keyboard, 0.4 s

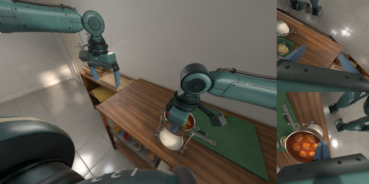R 136 319 197, 0 100 -1, -61 0 -80, 4. L -145 213 364, 0 100 0, -92 0 39, 110. Base. Head 23 37. Camera 547, 0 61 80, 100 0 0

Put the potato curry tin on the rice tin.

R> f26 i1 x4
